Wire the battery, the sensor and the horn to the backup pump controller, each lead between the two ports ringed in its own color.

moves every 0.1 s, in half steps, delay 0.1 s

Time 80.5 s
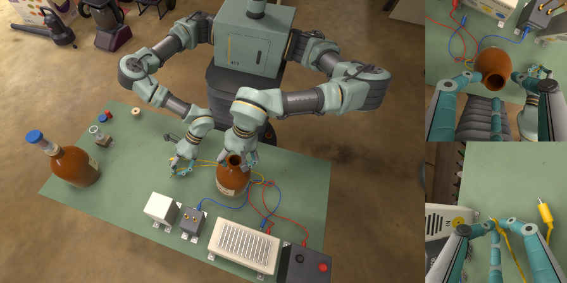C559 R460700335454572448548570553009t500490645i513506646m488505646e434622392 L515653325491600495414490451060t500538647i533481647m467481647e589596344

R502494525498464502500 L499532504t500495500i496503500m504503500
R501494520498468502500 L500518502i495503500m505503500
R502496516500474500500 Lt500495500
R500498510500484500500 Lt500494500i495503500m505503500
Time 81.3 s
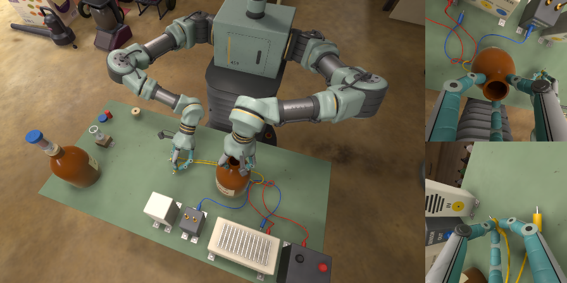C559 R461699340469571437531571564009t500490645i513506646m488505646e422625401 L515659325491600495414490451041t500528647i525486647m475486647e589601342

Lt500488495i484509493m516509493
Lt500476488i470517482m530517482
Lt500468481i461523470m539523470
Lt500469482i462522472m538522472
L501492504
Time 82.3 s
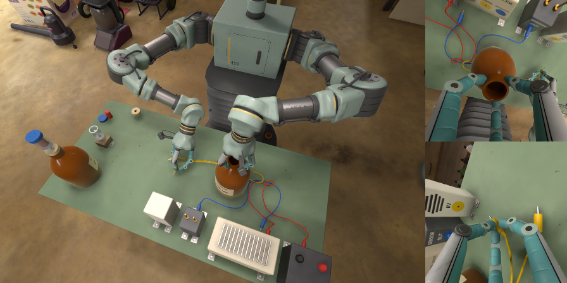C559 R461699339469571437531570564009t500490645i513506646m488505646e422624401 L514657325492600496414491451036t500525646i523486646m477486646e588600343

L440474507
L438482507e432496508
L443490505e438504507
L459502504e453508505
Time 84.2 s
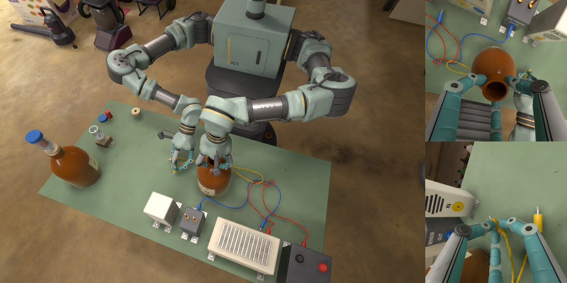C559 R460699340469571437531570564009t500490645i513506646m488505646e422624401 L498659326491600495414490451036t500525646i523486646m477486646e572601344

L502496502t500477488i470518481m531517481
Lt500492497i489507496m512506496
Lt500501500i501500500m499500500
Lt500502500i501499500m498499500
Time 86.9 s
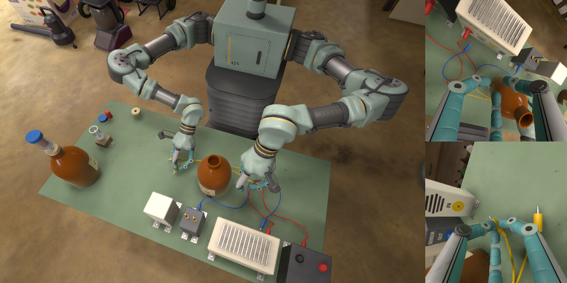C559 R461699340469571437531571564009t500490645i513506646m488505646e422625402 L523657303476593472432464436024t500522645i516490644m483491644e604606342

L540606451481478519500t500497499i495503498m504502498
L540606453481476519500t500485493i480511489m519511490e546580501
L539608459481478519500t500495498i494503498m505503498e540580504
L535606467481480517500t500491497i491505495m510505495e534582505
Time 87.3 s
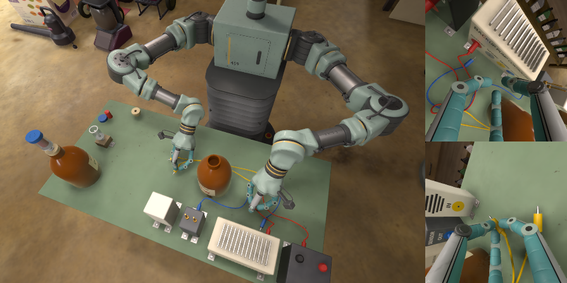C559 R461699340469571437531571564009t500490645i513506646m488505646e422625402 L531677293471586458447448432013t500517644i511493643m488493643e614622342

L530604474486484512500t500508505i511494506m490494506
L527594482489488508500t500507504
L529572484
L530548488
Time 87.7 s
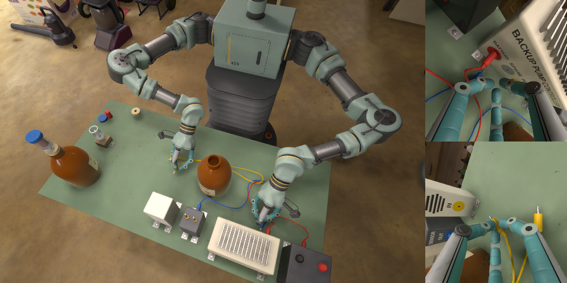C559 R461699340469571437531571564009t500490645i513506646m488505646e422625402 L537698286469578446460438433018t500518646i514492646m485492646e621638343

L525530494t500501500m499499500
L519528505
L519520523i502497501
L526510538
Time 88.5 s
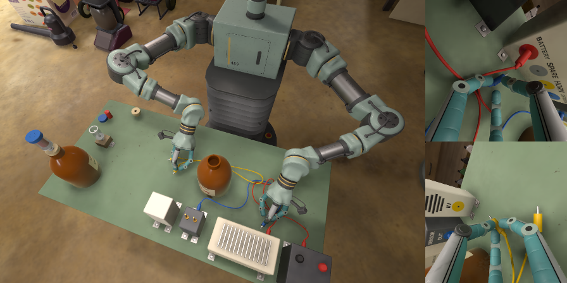C559 R461699340469571437531571564009t500490645i513506646m488505646e422625402 L548705293468577445461437433022t500520647i516494646m483490647e631642348

L495494503484500510500
L489492494482500509500i503492501
L487494494487500508500i503493501
L490496497491500507500
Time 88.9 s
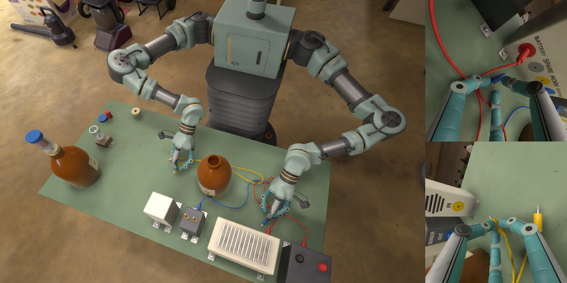C559 R461699340469571437531571564009t500490645i513506646m488505646e422625402 L547705293465571439464429439024t500520647i517489647m483490647e633645350

L494496499i501497501
Li501499501
Li500500501
L496498501498500500500i500501500
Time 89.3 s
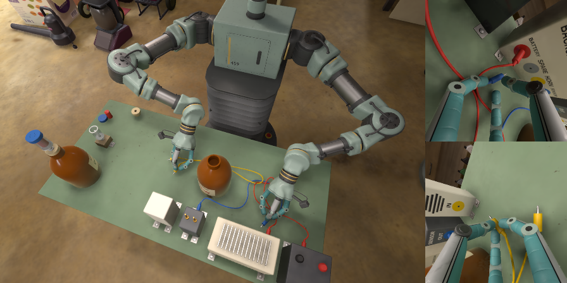C559 R461699340469571437531571564009t500490645i513506646m488505646e422625402 L546704292463567436466426442026t500520647i519486647m483490647e633646350

hold
L498498502i499501500
Li499501500
Li499502500
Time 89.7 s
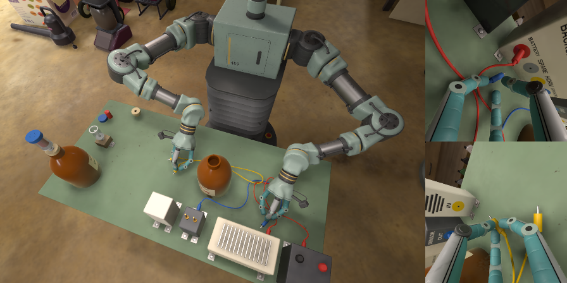C559 R461699340469571437531571564009t500490645i513506646m488505646e422625402 L546704292463567435466426442025t500520647i518488647m483490647e633646350

hold
L498496502i499501499
L496498501
Li499501499
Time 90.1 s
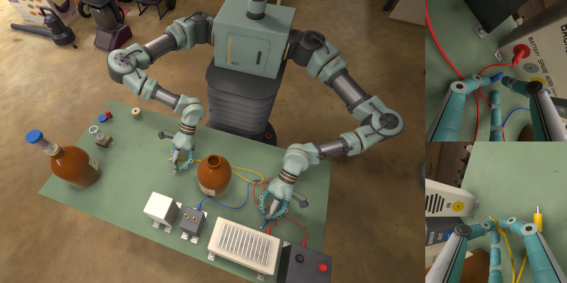C559 R461699340469571437531571564009t500490645i513506646m488505646e422625402 L546704292463567436466426442024t500520647i517490647m483490647e633647350

hold
L500496502
Li500500501
hold
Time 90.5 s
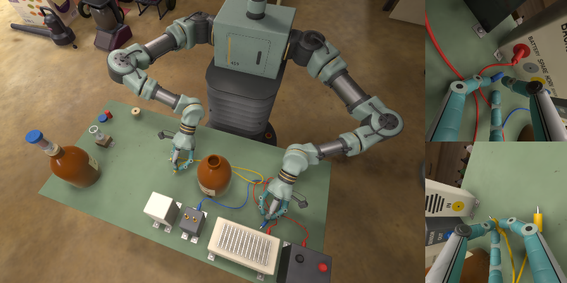C559 R461699340469571437531571564009t500490645i513506646m488505646e422625402 L546704292463567435466426442023t500520647i517490646m483490647e633647350

L503496505502504500500
L513496508504514499500
L521496509505524495500
L525496508507528495500
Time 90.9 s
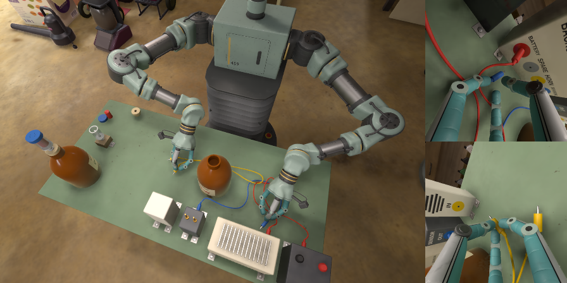C559 R461699340469571437531571564009t500490645i513506646m488505646e422625402 L546704293461568437464426442023t500520647i517490647m483490647e634646350

L520494503507530495500
L511494496507530495500i501499500
L494496485505524495500
L480496475505516497500
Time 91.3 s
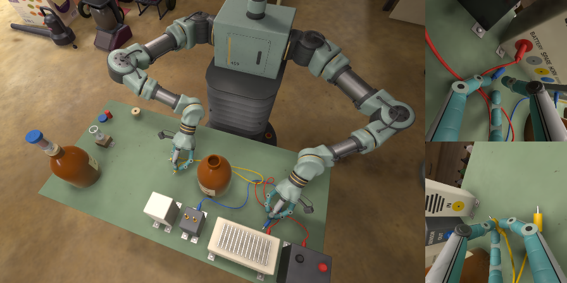C559 R461699340469571437531571564009t500490645i513506646m488505646e422625402 L550704293453572448452430447023t500520647i517491647m483490647e638640352

L470500473502508498500
L469504475
L478512484
L489514492
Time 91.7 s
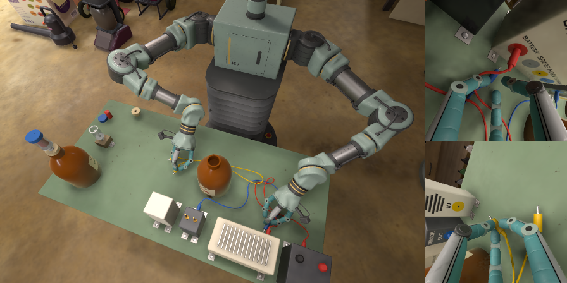C559 R461699340469571437531571564009t500490645i513506646m488505646e422625402 L546705288450573453447432450023t500520647i517490647m483490647e633638349

L496512499t500495500m504502500
L500510502i500499500
Lt500495500m504501501
L500508502t500495500m504501501
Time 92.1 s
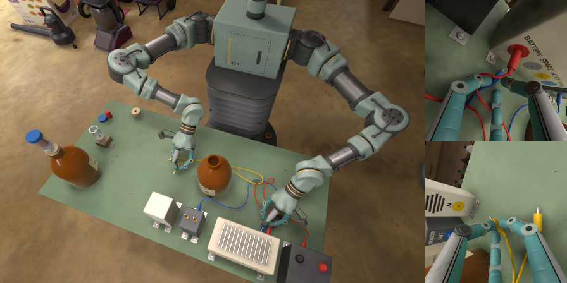C559 R461699340469571437531571564009t500490645i513506646m488505646e422625402 L544706287450573453447432450016t500515647i517493645m486494646e631640348

Lt500495500m504500501
Lt500495500i501496502m505501501
Lt500495500i502496502m505501500
Lt500498500m505501500
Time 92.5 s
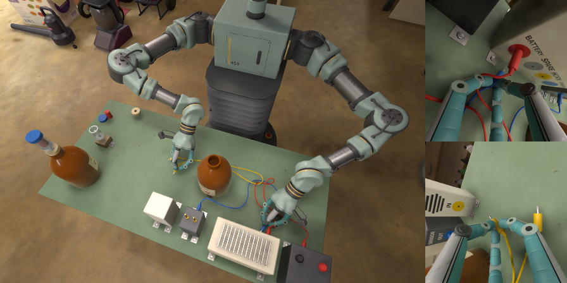C559 R461699340469571437531571564009t500490645i513506646m488505646e422625402 L544707287450573453447432450009t500511647i516494645m490496647e631640348

L499500504t500500499m506502500
L497490504
L491474509t500497499i500497501m503501499
L482458513t500494498i496499499m505502496
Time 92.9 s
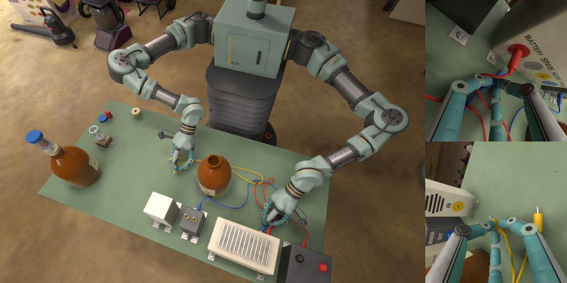C559 R461699340469571437531571564009t500490645i513506646m488505646e422625402 L544706287451573453447432450007t500510647i517492646m495497648e631639348

L479458515m504502496
L486472512
Lt500497500i500500501m502503500
Lt500496500i499501501m503504500
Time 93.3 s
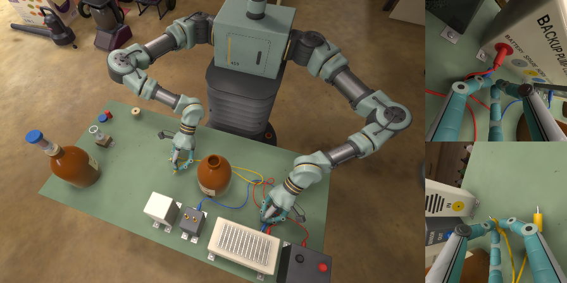C559 R461699340469571437531571564009t500490645i513506646m488505646e422625402 L541700289451573453447432450003t500507646i514492645m496496646e631636348

Lt500495500i499501502m504504500
Lt500497500i497502501m501503499
L502498502t500510499i501500500m490497498
L506498501502498498500t500514499i504498500m487495498
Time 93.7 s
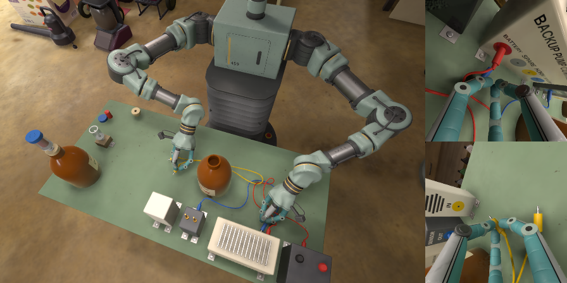C559 R461699340469571437531571564009t500490645i513506646m488505646e422625402 L541700289450573453447432450003t500506648i513493647m496495649e631636348

L510500502503496496500t500512499i505497500
L514500500505494495500
L514500502
L510498502503496496500
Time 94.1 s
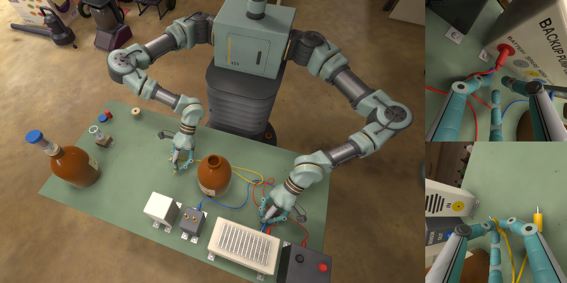C559 R461699340469571437531571564009t500490645i513506646m488505646e422625402 L543701289453575453447434448022t500520647i516491647m484491647e631636348

L508498501502496498500
hold
hold
L500496502500500498500
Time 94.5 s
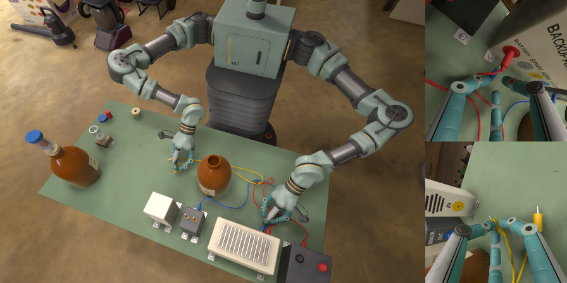C559 R461699340469571437531571564009t500490645i513506646m488505646e422625402 L545701289455576454447435445024t500520647i517490647m483490647e631635348

hold
hold
L499498504
hold
hold
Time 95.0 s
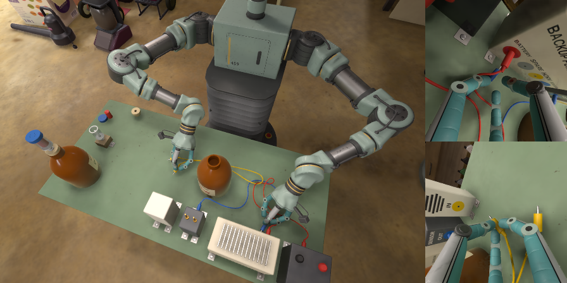C559 R461699340469571437531571564009t500490645i513506646m488505646e422625402 L545701289455577454447436445024t500520647i517490647m483490647e631635348

hold
L494504489502500498500
L489510478505502497500
L484518473
L487522480503502496500
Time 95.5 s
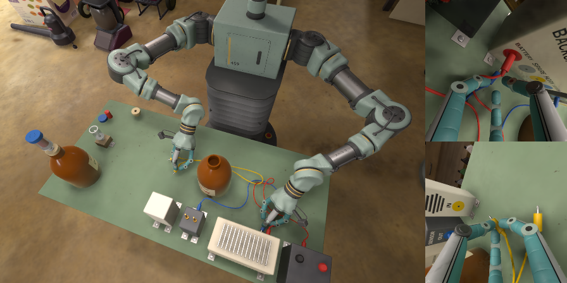C559 R461699340469571437531571564009t500490645i513506646m488505646e422625402 L544703286456578456446438444024t500520647i517490647m483490647e628635346

L491524491
L496518497t500495500i497502500m504502500
L500512502t500494500i496502501m505503500
L502510502t500494500i497501501
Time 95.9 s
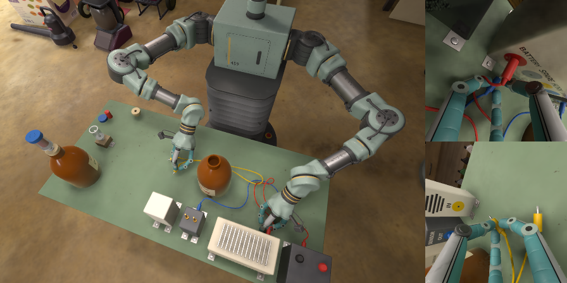C559 R461699340469571437531571564009t500490645i513506646m488505646e422625402 L542706284457579456444439444016t500516647i514493646m486493646e625637345

L502508502t500494500i496501501m504501501
L502508502500500500500t500494499i500498500m500498500
Lt500498499i498499500m503499500
Lt500495498i494501498m506501498
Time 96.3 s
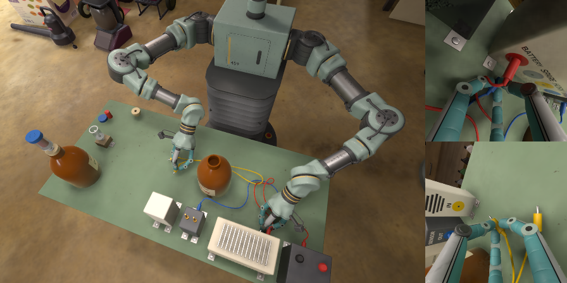C559 R461699340469571437531571564009t500490645i513506646m488505646e422625402 L542707284456579456445438444010t500512647i512495646m487495646e625637345

hold
Lt500495498
L499496504
L497486506
L490470511
L485460516m506501498
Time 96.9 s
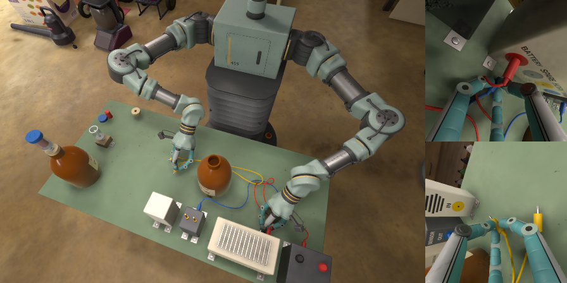C559 R461699340469571437531571564009t500490645i513506646m488505646e422625402 L542706284456579456445438444009t500511647i512495647m487495647e625637345

L488466514
L495480509
hold
hold
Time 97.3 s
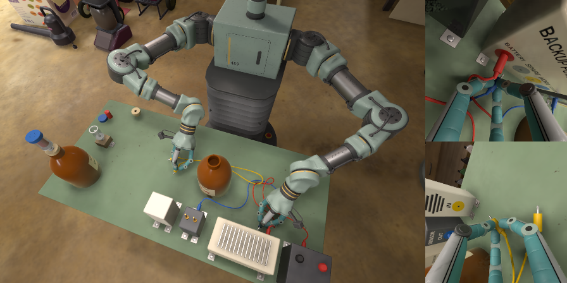C559 R461699340469571437531571564009t500490645i513506646m488505646e422625402 L540701286457579456445438444008t500509646i512494647m487494647e625634345

hold
R495476491498498502500 L484486514e489490494
R491452478496498501500 L472470526498498502500e483486493
R485428463493496503500 L477442529491490505500e500478500
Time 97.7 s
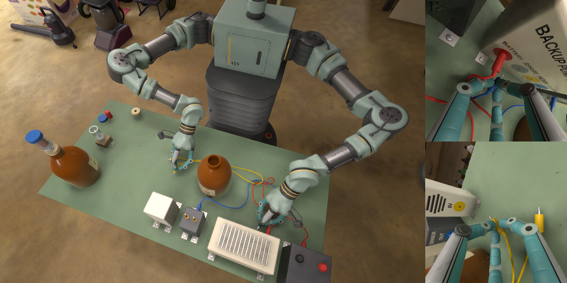C559 R460697338469570436530571563009t500490645i513506646m488505646e422624402 L539700287456579456445438444008t500509646i512494647m487494647e625633345

R483418455493494503500 L497420522487482508500e519478509
R484410447491494505500 L519402507484478510500e528468514
R488408444491494505500 L531400495487478508500
R493410438491494503500 L539408482484474510500
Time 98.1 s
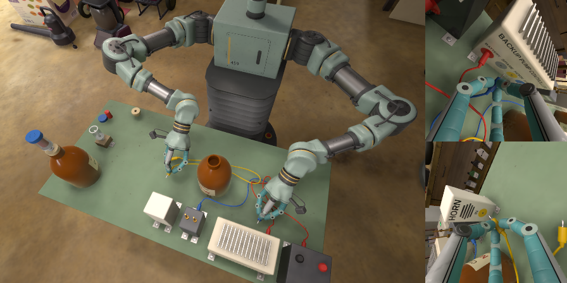C559 R457682329469567432527575561009t500490645i513506646m488505646e421616404 L539686289458573446454431444008t500509646i512494647m487494647e627629346

R500414431490492502500 L539418472484468512500
R505424426490492502500 L531432456484464512500
R507436426491492503500 L521444443484464510500
R502466434493496503500 L507474442489472506500
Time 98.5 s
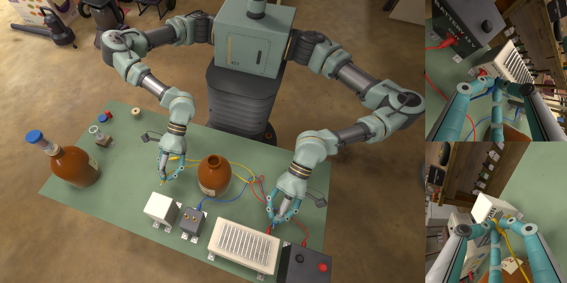C559 R458667316471562427523578558009t500490645i513506646m488505646e423609404 L546671283466564432470423443008t500509646i512494647m487494647e632624349

R496496445496498501500 L495502451493480505500
R496520463 L491524468
R495526481 L493528483i496502498m505501498
R497520493t500499500i497500499m502500499 L495520495t500499500i499501500m502500500
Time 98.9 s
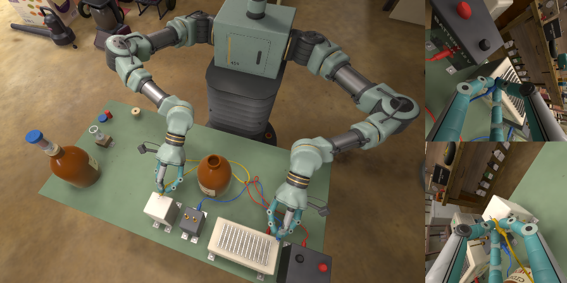C559 R457667306472561426521580557009t500490645i513506646m488505646e427611400 L546672273472561426479420443008t500509646i512494647m487494647e627626346

R498512502t500496501i499501500m500502500 L498512500498500500500t500501500i501499500m499500500
R500506502t500494501i501502500m498503500 L498506502t500503500i502498500m498499500
R500508502m498502501 L498510502t500504500i503498500m497498500
Ri501501500m499502500 L498508500
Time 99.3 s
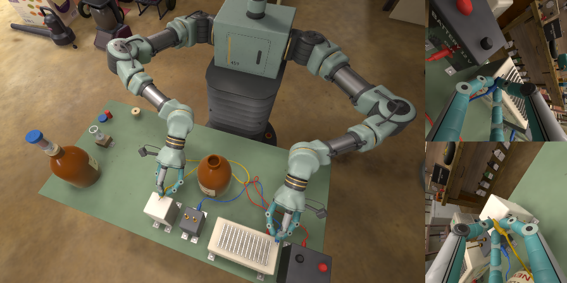C559 R457670306472560425521580556014t500485646i514507646m486507646e427613399 L545675273472560425479420444011t500511646i514494647m486494647e626628345

Rm499502501 Lt500502500m498498500
R498500502m500501500 Lm497497501
hold
Lm496496501
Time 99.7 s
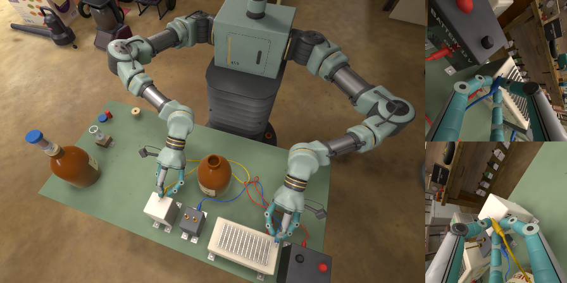C559 R457671305472560425521580556017t500483647i514508646m486509647e427614399 L545675273472560425479420444015t500514646i516493647m485495646e625628345

Lm496496502
Lm496496502
Lm496496502
R498500502t500501500
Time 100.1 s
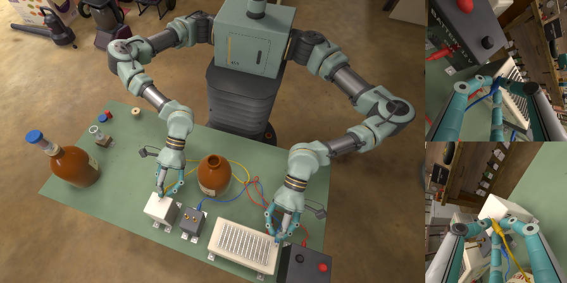C559 R457671305472560425521580556017t500483647i514508646m486509646e427614399 L545675273472560425479420444016t500514646i516493647m484494646e625628345

Lm496495502
Lm496495503
hold
Rt500502499 Lm496496503
